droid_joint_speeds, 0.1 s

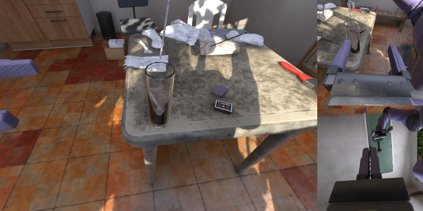R joints 130 33 -70 57 -36 103 128, 413 -74 307, -21 77 -60, -97 -26 0, 2. L joints 38 52 19 129 -48 70 -30, 311 125 225, 14 -99 -7, -99 -13 -6, 68. Torso joints 106. Camera 186 -11 320, 65 -10 -75, -15 -99 0

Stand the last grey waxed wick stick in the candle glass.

[-0.08, 0.10, -0.05, 0.34, -0.10, -0.15, 0.02, 0.99, 0.00, 0.00, 0.00, 0.00, 0.00, 0.00, 0.00, 0.00, 0.000]
